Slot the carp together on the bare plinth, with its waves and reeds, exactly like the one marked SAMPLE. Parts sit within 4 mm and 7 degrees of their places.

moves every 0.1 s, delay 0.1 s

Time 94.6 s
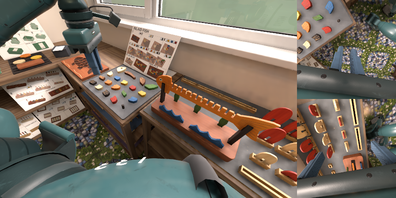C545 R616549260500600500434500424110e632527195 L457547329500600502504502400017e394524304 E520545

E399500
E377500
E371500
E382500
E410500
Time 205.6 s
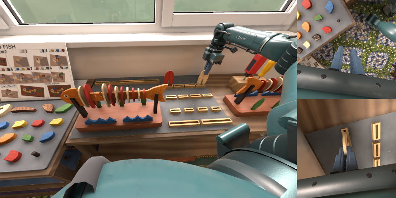C545 R588585387499600499505500400005e603529314 L400547269499600501572502431017e371524207 E476545

R500477500
R499470500
R497472499500498499500e497488500
R484473493500493499500e499486498
R470475486500488500500e501490498
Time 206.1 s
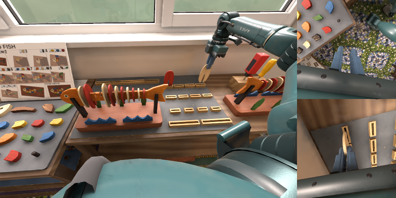C545 R587573387499600500507500400005e602524314 L400547269499600501572502431017e371524207 E476545

R459478481500486500500
R454482478500486500500
R451483477499485500500
R450483477499484501500
R450483477499484501500
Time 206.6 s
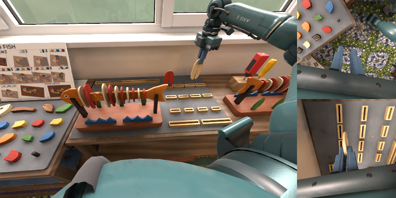C545 R564563376500600500533500406005e601521314 L400547269499600501572502431017e371524207 E476545

R451484477500485500500e487486506
R451484477500485500500
R451483477500485500500
R451483477499485501500
R451484477499485501500
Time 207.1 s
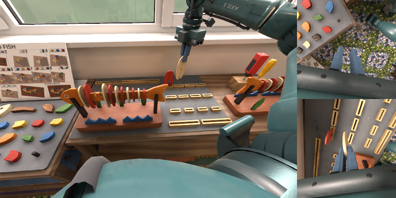C545 R539554365500600500557500418005e593514318 L400547269499600501572502431017e371524207 E476545

R451484478499485500500
R450483477500485500500e470484509
R451483477500485500500e468483507
R451483477500485501500e466484506
R451484478500485501500e463486506
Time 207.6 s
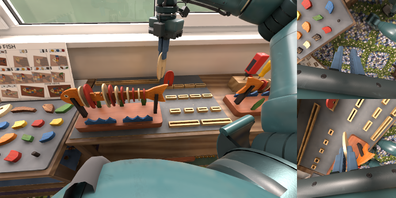C545 R513545353500600499577499437005e576507322 L400547269499600501572502431017e371524207 E476545

R451483478500485500500e461486504
R451483477500484500500e459486502
R451483477500484500500
R451484477500485501500
R452485478500486501500
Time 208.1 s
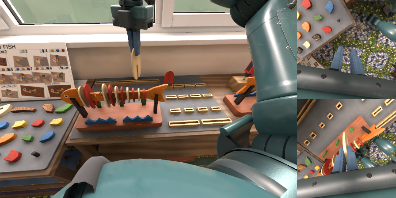C545 R487536342501600500592499461005e554500323 L400547269499600501572502431017e371524207 E476545

R454486479500486500500
R456487480500486500500
R457491480500487500500
R457497480500487501500e459496486
R460510481500485501500
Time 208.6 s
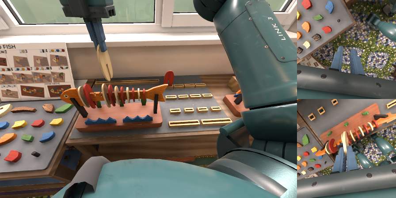C545 R463530331501600499599499485005e531497318 L400547269499600501572502431017e371524207 E476545

R466521484500484501500
R480527491500487500500
R493526497500492500500
R500516500
hold
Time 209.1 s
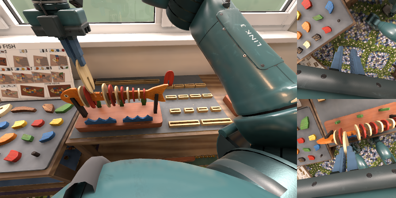C545 R452541326500600499600500506005e524502318 L400547269499600501572502431017e371524207 E476545

hold
hold
R501505500
R502511500
R501517500
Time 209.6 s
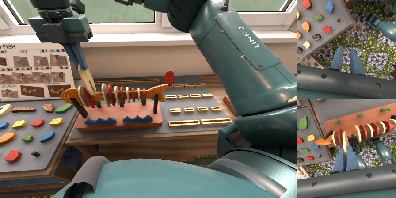C545 R452543326500600499600500506005e525503319 L400547269499600501572502431017e371524207 E476545

R500519500
R500520500
R500520500
R501520500
R500520500
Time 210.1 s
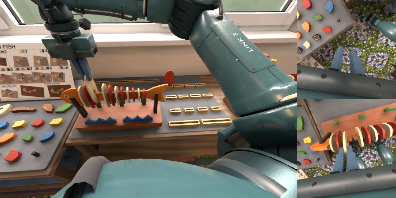C545 R452554326500600499600500506005e526507322 L400547269499600501572502431017e371524207 E476545

R500519500
R500517500
R500515500
R500512500
hold
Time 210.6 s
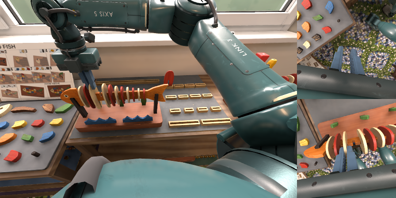C545 R452561326500600499600500506005e526511324 L400547269499600501572502431017e371524207 E476545

R501507501500500500500
R500507501
hold
R500506500
R501504500
R501502500500500499510
R500501501500500499507
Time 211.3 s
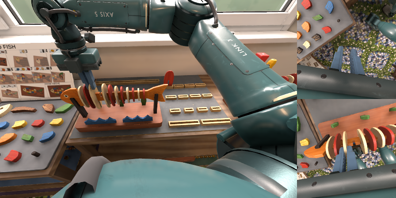C545 R452561326500600500600500506005e527511324 L400547269499600501572502431017e371524207 E476545

hold
hold
hold
hold
R500488500
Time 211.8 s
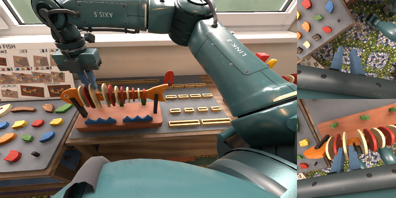C545 R452561326500600500600500506012e526511323 L400547269499600501572502431017e371524207 E476545

R502478501500502500514e502486495
R511477507500509501500
R521484515500515500500
R526493519500516500500
R526498519500516500500
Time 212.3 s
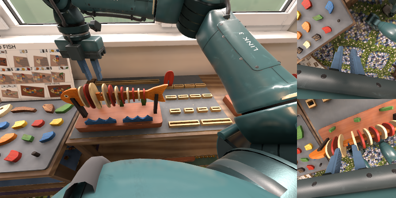C545 R459553331500600500599500489026e533506324 L400547269499600501572502431017e371524207 E476545

R528502520500516500500
R531505523500516500500
R534508525500517500500
R536510526500519499500
R537511527500519499500
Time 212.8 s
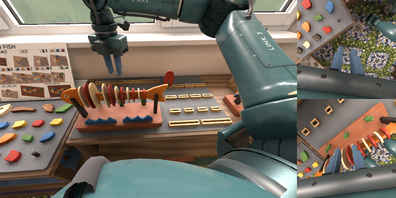C545 R476556343500600500591500459026e549508327 L400547269499600501572502431017e371524207 E476545

R536512526500519500500e530504502
R536512526500519500500
R536511526500519500500
R536511526500519500500
R536511526500518500500
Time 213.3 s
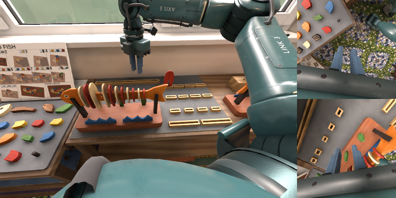C545 R495562356499600500572500430026e564511328 L400547269499600501572502431017e371524207 E476545

R536511526500519500500
R536511526500519499500
R535511526500519499500
R535512526500519500500e517505497
R536512526500519500500
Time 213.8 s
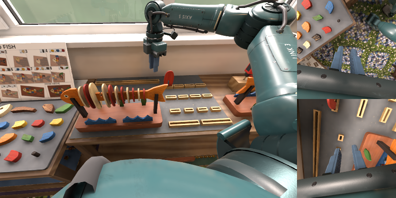C545 R514568369500600499544499410026e575515326 L400547269499600501572502431017e371524207 E476545

R536510526500518500500
R536511526500518500500
R535512525501518500500
R530512521501517499500
R523510516500514499500
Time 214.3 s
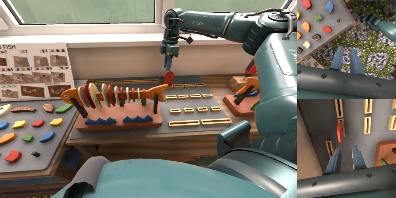C545 R532574382500600500513500401026e581520325 L400547269499600501572502431017e371524207 E476545

R512506509500508500500
R504503503
hold
R500500500
R500501500
R500510500
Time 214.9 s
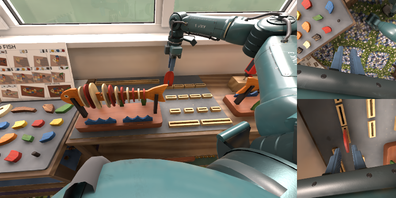C545 R535576384500600500506500400026e581521326 L400547269499600501572502431017e371524207 E476545

R499519500500500500495
R499522500
R500519500500500500495
R500511500500500500495
hold
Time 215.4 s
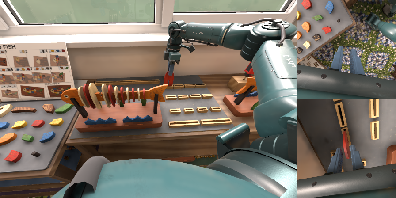C545 R535584384500600499506499400017e581524326 L400547269499600501572502431017e371524207 E476545

hold
R500500500500500500495
hold
R500500500500500500497
hold
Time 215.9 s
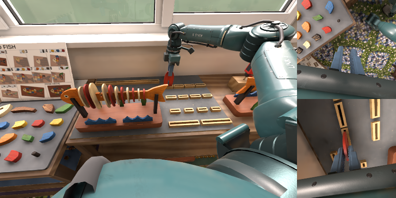C545 R535585384500600499505500400007e581524326 L400547269499600501572502431017e371524207 E476545

R500500500500500500497
hold
hold
R500500500500500500505
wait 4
R500489500
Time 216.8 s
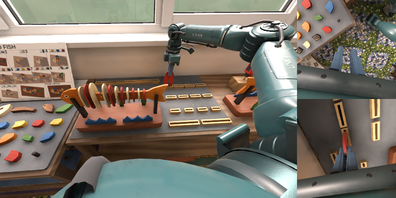C545 R535585384500600499505499400005e581524326 L400547269499600501572502431017e371524207 E476545

R500477500e499489498
R499471500e498485497
R498471499500498500500
R490472492500492500500
R479471484500486500500
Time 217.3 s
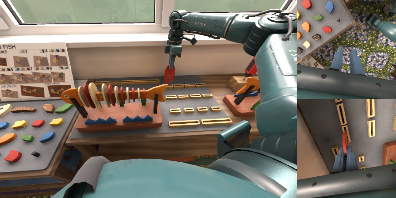C545 R533571383499600500510500401005e580518325 L400547269499600501572502431017e371524207 E476545

R470473477500482499500
R465475473500481500500
R464477472499481500500
R463477472499481500500
R463477472500481500500
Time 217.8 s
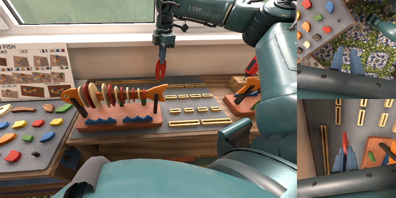C545 R516558370500600499543500410005e575512325 L400547269499600501572502431017e371524207 E476545

R464477472500481500500e481485499
R464477473500481500500e479484498
R464477472499481500500
R464477472499481500500
R464477473500481500500
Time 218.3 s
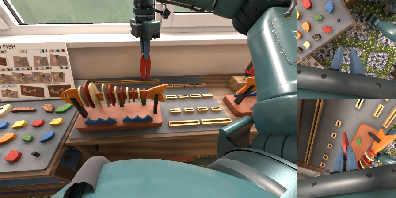C545 R497546356500600499571499429005e563505325 L400547269499600501572502431017e371524207 E476545

R464477472500481500500
R463477472500481501500
R463477472500481501500
R464478473500481500500
R464481472500481500500e466488490
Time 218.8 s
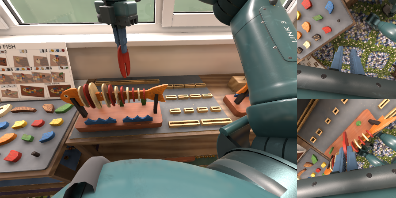C545 R478534342500600500591500458005e547499323 L400547269499600501572502431017e371524207 E476545

R464485472500481500500e466489489
R463489471500481500500e465493488
R464496472499482500500e466498489
R471510478500482500500
R481522486500482501500
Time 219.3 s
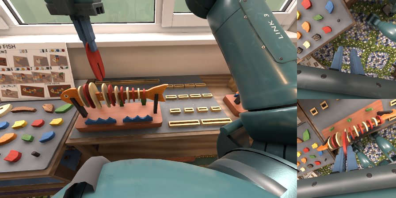C545 R460530328501600500600499490005e530496317 L400547269499600501572502431017e371524207 E476545

R492528494500486501500
R498526498500491501500
R500516500500495500500
R500506500
hold
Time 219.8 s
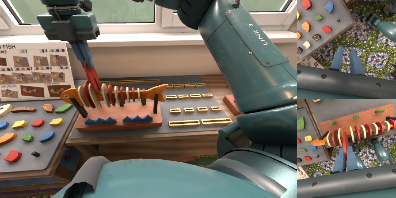C545 R457541326500600500600500506005e530501320 L400547269499600501572502431017e371524207 E476545

hold
R501505500
R501511500
R501517501
R500520501
R500521500
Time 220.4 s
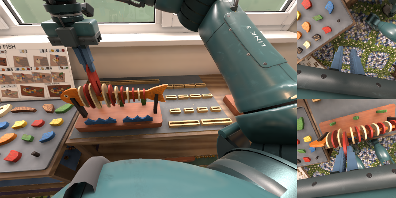C545 R458546326500600500600500506005e531504322 L400547269499600501572502431017e371524207 E476545

R500521499
R500521500
R500520500
R500518500
R500517500
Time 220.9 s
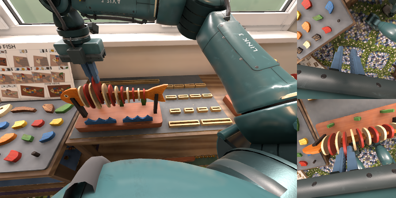C545 R457557326500600500600500506005e531509324 L400547269499600501572502431017e371524207 E476545

R500514500
R500512500
R500507500
hold
hold
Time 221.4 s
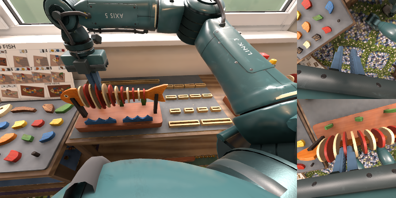C545 R457562326500600500600500506005e532511325 L400547269499600501572502431017e371524207 E476545

hold
R501501500499500500510
R500501500499500500507
R500501500500500500500
hold
R500494500e501494498
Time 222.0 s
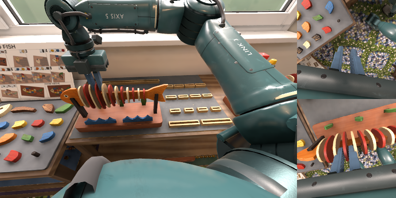C545 R457562326500600499600500506012e532511325 L400547269499600501572502431017e371524207 E476545

R500484500e500489496
R506476500
R516475499
R530482498
R544491497
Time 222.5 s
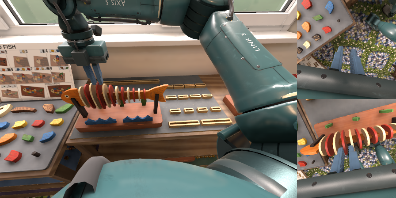C545 R462554326500600500600500506012e538506325 L400547269499600501572502431017e371524207 E476545

R552498497
R554500497
R553501496e552502499
R554500496e553503495
R554500496e552506492
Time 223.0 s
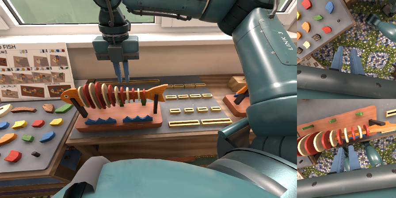C545 R488552324499600500600501506012e566507325 L400547269499600501572501431017e371524206 E476545

R554501496e552510490
R554501496e551512487
R554500497e550513483
R555500497
R554500496
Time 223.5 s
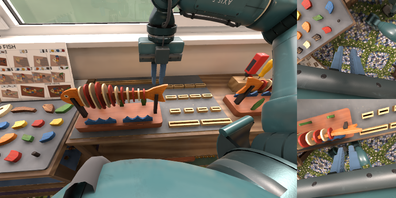C545 R516553321499600500600501506012e592513317 L400547269499600501572502431017e371524207 E476545

R554500496
R554500497
R549501497
R539501497
R526500498
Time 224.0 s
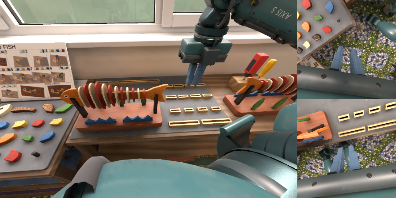C545 R543553319499600499600501506012e613525303 L400547269499600501572501431017e371524207 E476545

hold
R503500500
hold
hold
hold
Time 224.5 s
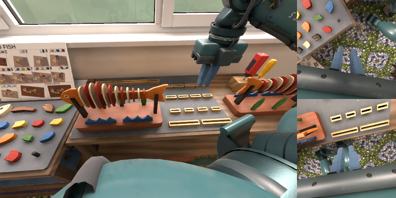C545 R548553319500600499600500506012e614527301 L400547269499600501572502431017e371524207 E476545

hold
hold
hold
hold
hold
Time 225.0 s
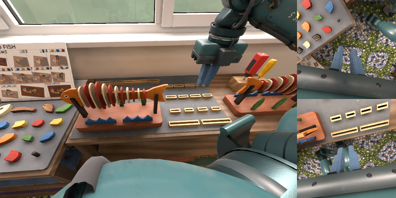C545 R548553319500600499600500506012e614527301 L400547269499600501572502431017e371524207 E476545

done
